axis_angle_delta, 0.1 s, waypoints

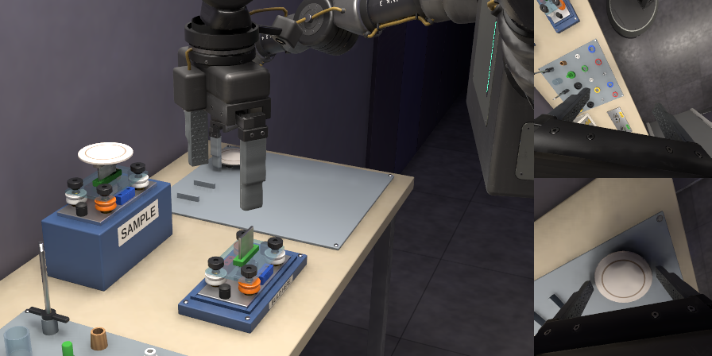R 592 -598 23, 0 0 -100, -49 -87 0, 109. L 419 359 400, 0 0 -100, -61 79 0, 110. Camera 268 1093 728, 13 -90 -41, -99 -15 1

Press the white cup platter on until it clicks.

right position: 0.0 0.1 -0.4; gripper: 8.3
left position: 0.1 0.0 0.0
